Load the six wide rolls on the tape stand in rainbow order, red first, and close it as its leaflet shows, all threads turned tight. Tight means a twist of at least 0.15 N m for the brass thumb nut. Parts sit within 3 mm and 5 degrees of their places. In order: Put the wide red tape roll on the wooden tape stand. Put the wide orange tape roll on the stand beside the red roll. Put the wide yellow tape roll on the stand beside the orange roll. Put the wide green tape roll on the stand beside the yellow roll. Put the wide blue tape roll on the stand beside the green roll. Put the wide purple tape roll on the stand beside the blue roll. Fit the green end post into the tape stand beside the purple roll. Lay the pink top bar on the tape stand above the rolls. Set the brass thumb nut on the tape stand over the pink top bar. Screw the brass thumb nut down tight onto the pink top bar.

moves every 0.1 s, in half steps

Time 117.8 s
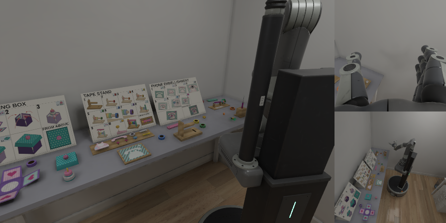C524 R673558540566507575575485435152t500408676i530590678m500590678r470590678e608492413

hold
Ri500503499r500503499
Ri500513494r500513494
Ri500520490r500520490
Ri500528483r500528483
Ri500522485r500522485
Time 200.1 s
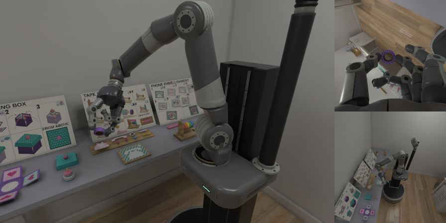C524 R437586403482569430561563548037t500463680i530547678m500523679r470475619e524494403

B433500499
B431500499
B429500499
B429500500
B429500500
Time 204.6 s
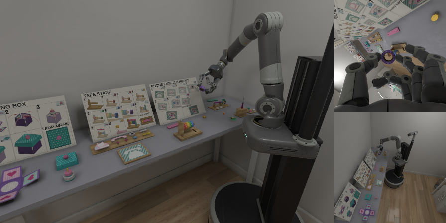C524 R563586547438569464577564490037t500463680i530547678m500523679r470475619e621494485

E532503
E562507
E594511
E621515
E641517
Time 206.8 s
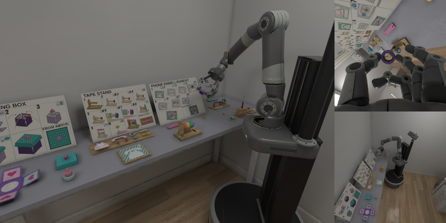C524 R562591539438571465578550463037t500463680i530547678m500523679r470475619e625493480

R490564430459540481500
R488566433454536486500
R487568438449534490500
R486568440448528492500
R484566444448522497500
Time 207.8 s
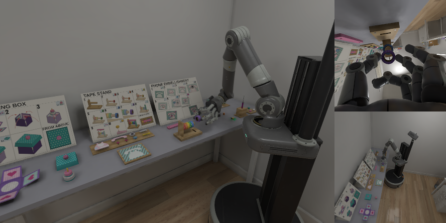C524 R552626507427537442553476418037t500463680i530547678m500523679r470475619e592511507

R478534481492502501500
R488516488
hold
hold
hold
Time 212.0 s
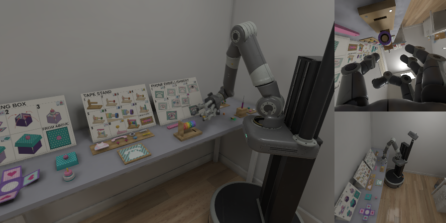C524 R549615504423535446547474416056t500459676i530547678m500538678r470475619e598504498

R501478502
hold
hold
hold
Ri500501500m500501500r500500501
Rt500493502i500511501m500508502r500506520
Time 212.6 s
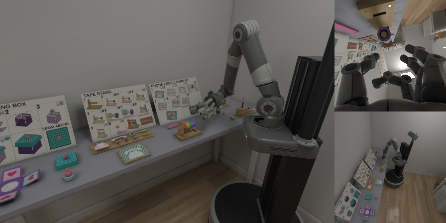C524 R549614504423534446548474416056t500459676i530547678m500538678r470475619e600502496

Rt500476505i500532501m500523504r500540554
Rt500459502i500552494m500541502r500606557
Rt500459499i500556484m500541498r500633522
Rt500471496i500542482m500525497r500604490
Rt500483495m500514496
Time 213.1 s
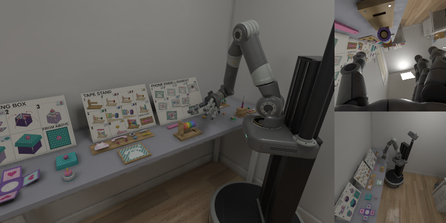C524 R549614504423534446548474416145t500415679i530611667m500584680r470601674e600502496

Rt500494498i500511492r500518488
Rt500495498i500508494r500513490
R502500504t500501499m500497500
R505496522t500510499m500488500r500506495
R511490543503498501500m500488500
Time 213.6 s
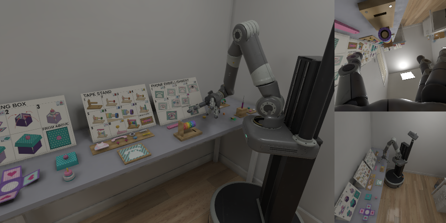C524 R549613506423534446548474416148t500413677i530625657m500584679r470624658e600503497

R514484560520494500500t500510499m500489499
R514480566539490498500t500508499m500489499
R513478564550486495500t500507500m500489500
R512480565557484494500t500507500m500488500
R510482566558480494500t500507499m500487500
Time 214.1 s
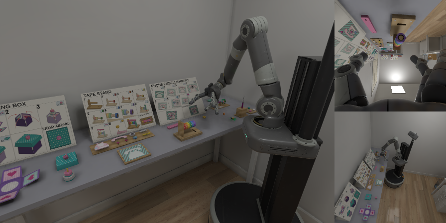C524 R553609523430554454557503418116t500426676i530625657m500566678r470625657e609498490

R510482566558478492500t500507499m500488500
R509482568557476490500t500508500m500488500
R509480568557472490500t500509500m500488498
R510482570555468491500t500509500m500488493
R510484572554466489500t500510500m500488488
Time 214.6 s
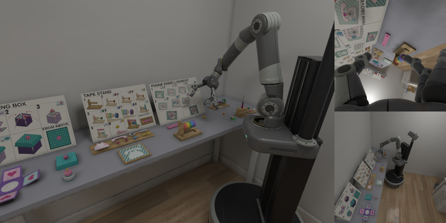C524 R556605541443577471574533442089t500436676i530625657m500548677r470625657e617494483

R510484572553464487500t500510500m500489485
R510484572552462488500t500510500m500495492
R514484575549458487500t500510499m500497495
R515486579548454485500t500512492m500499498
R517486578545452484500t500512487
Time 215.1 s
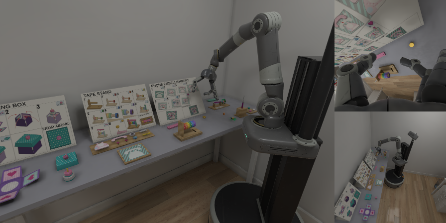C524 R560600564461592496592539499059t500452674i530625657m500535661r470625657e617494483

R520488579543450483500t500511484
R523488580541446484500t500507496i500499501m500496498r500499500
R527488580537444484500t500498501i500500499m500500499r500500499
R532488580534442483500t500500498i500500499m500501500r500501499
R536490580531438482500t500501499i500499500m500499500r500501500
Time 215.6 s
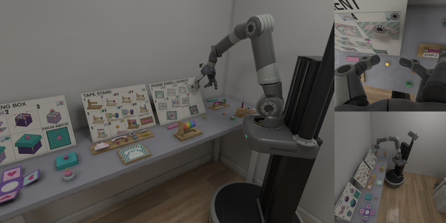C524 R567597587473595513581515557049t500462663i530624657m500533660r470624657e612496488

R539492577528436483500t500504500i500497503m500493498r500496504
R544492574523436483500t500500498i500501500m500501500r500499501
R550494572520434482500m500503501r500501499
R554496568518432481500t500499497
R558498562515432480500
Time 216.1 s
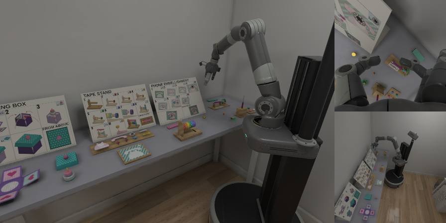C524 R579595605478596518536491593047t500463660i530625657m500533660r470622659e609501501

R561500558513432479500t500500499
R564504555510432478500
R567508551507434477500
R569514546506436475500
R569520541505436472500
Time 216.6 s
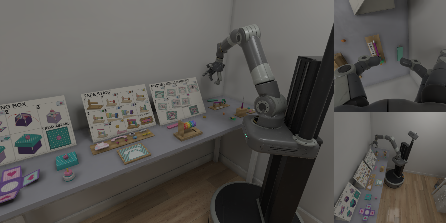C524 R599596622489598515464482591048t500463658i530625657m500534660r470623658e612507515

R568530540504440470500
R565542539503444468500
R560558537502448466500
R554572537504454465500
R541588538504464470500
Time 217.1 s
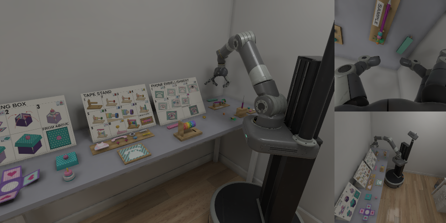C524 R616610632511598517419499559048t500463658i530625657m500534660r470623658e611515526

R529600535502474475500
R516600530502486484500
R504588524504498494500
R498568516
R498550510
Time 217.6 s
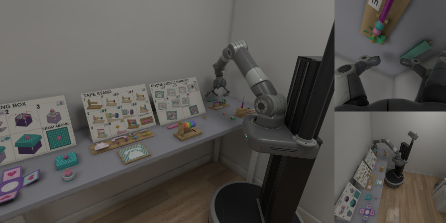C524 R621634640521596519413509549048t500463658i530625657m500534660r470623658e607527537

R498526505
hold
hold
hold
R497510499
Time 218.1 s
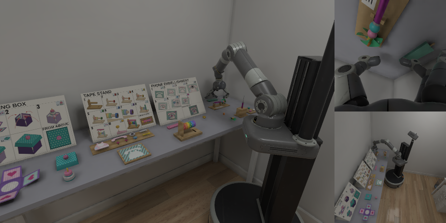C524 R621638641520596520413508549048t500463658i530625657m500534660r470623658e607529538

R497520497
R499524498
R500520500
R500516500
R502512499
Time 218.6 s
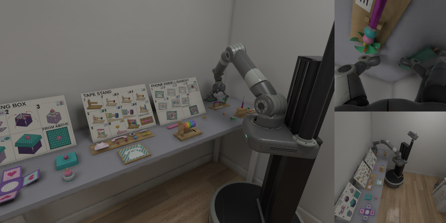C524 R621643641520596520413508549048t500463658i530625657m500534660r470623658e606531540

R509506500
R519500503
R528498505
R536500508
R539500509
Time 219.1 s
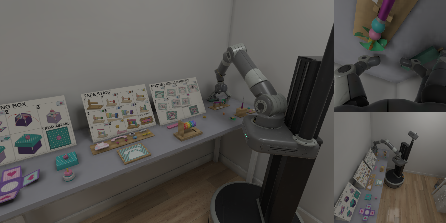C524 R626644642520596520413508549048t500463658i530625657m500534660r470623658e609531541

R541500508
R539498509
R541500508
R540500506
R541500508
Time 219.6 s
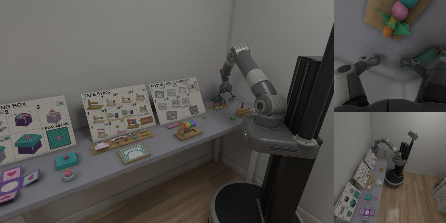C524 R638644644520596520413508549048t500463658i530625657m500534660r470623658e615532543

R541500508
R541500508
R541498508
R540500506
R540500506
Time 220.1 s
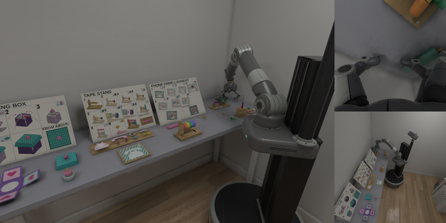C524 R649644646520596520413508549048t500463658i530625657m500534660r470623658e621533545

R538500507
R532500508502500499500
R522498505
R507494501
R499488498
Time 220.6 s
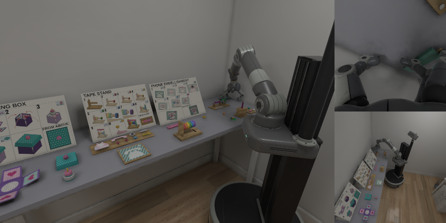C524 R656643648520596520413508549048t500463658i530625657m500534660r470623658e625534546

R497478499
R498470501
R500462500
R499460498
R500472500
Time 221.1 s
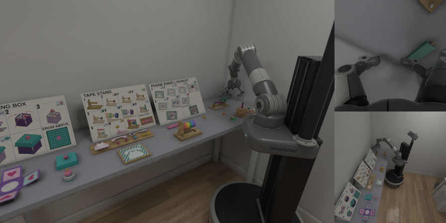C524 R656635648521596521413508549048t500463658i530625657m500534660r470623658e625530544

hold
hold
hold
hold
hold
R494484501501508502500
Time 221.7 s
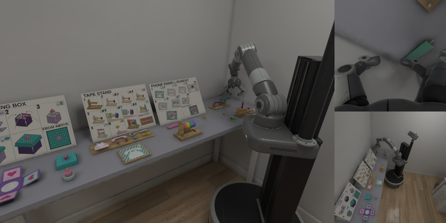C524 R656634648521596520413508549048t500463658i530625657m500534660r470623658e625530544

R486470502503520503500
R475464498510540507500
R464468492513558510500
R456470489514568511500
R452474486515572513500
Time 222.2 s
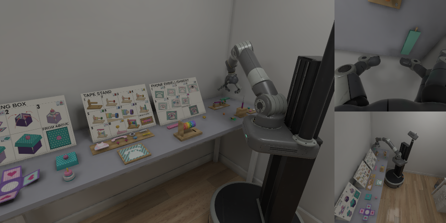C524 R649626647522595520436498577048t500463658i530625657m500534660r470623658e617528540

R452478486517574514500
R455480487517576514500
R456484489515576515500
R460488494515574515500
R465490496517574514500
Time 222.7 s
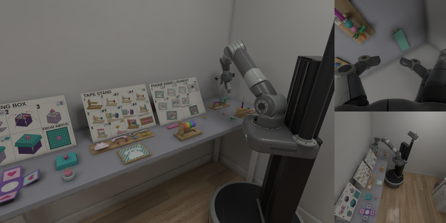C524 R636620644523595519512478597048t500463658i530625657m500534660r470623658e604528536

R471490498516574512500
R474492501517574514500
R478498505517574514500
R484500507517574514500
R489504509516574512500e470536511
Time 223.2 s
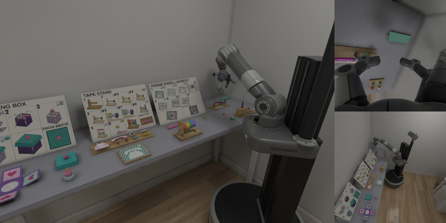C524 R629619644524595518575470559048t500463658i530625657m500534660r470623658e595533536

R493504514516574512500
R497508517518574512500
R502512519518576512500
R505516520518576512500
R507520521517574510500
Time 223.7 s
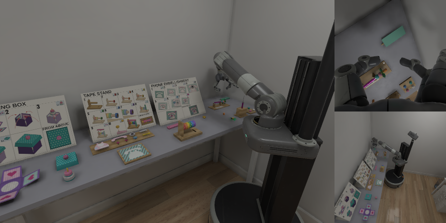C524 R628621648525595516597475496048t500463658i530625657m500534660r470623658e591545542

R509522520517574510500
R510526522519574509500
R510530522519572509500
R507534521517566508500
R507536516515556504500
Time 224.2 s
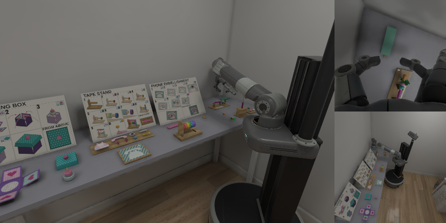C524 R631629654528595513567491426048t500463658i530625657m500534660r470623658e592559549

R507538515510536502500
R504536514505516502500
R503522507
hold
hold
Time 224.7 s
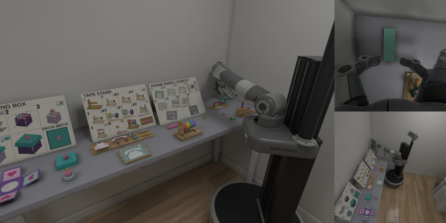C524 R632637657529595512553495415048t500463658i530625657m500534660r470623658e593565552

R500498500500500500500
hold
hold
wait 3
R502498499
hold
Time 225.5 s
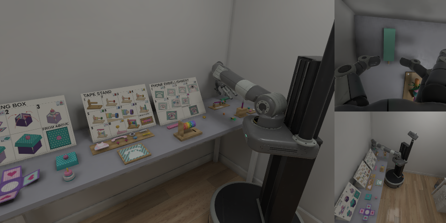C524 R632636657529595512553495415048t500463658i530625657m500534660r470623658e593565552

hold
hold
R503512501
R503526501
R503534503
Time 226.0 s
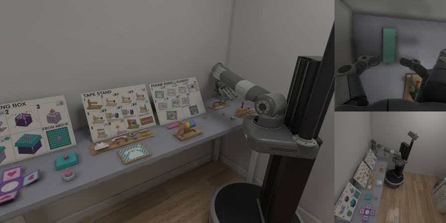C524 R633640657529595512553495415048t500463658i530625657m500534660r470623658e594566552

R503534501
R503530501
R500524500
R500514500
R500508500
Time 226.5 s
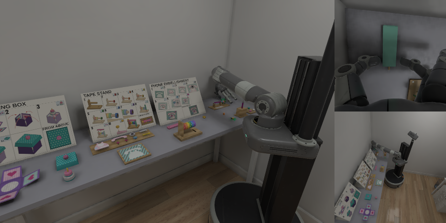C524 R633646658529595512553495415048t500463658i530625657m500534660r470623658e593570553

R500504500
hold
hold
R501500497t500503500m500496500
Rt500504500m500495500
Rm500495500
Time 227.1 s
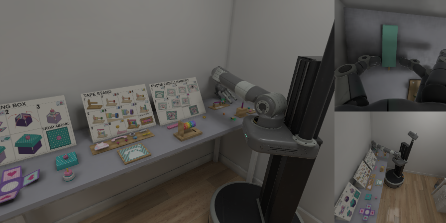C524 R633647657529595512553495415043t500465658i530625657m500532660r470623658e593570553

Rm500495500
R500500500500498500500t500506500m500495500
Rm500495500
Rm500495500
Rt500504500m500495500
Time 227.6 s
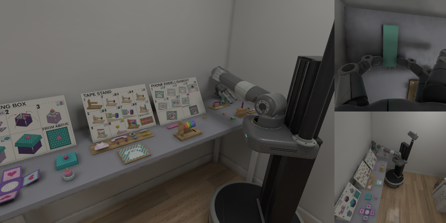C524 R633647657529595513554495416031t500471659i530625657m500525660r470623658e593570553

Rt500500499m500499500
Rt500502498i500498502m500495498r500500499
R500496500t500501498i500496503m500495497r500498501
R498478496500502504500t500503499i500496504m500494498r500498502
R499454492501502508500i500496504m500494498r500499500
R496432476503500521500t500504499i500493506m500493498r500499500e499436483
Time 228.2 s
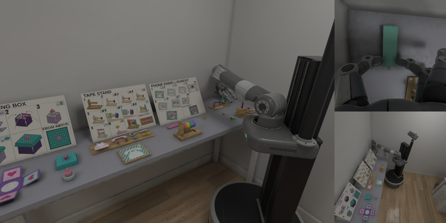C524 R633642657526596513553497415028t500471658i530621660m500522660r470618663e593566552

R490424458503498531500t500505498m500492497r500497503e500410470
R484422439507496534500t500506497i500493505r500497503e491392451
R477428425508496533500t500507497i500495504m500491496r500497502
R469436411511496526500m500490495
R465444402513498518500t500508497i500496502m500489495
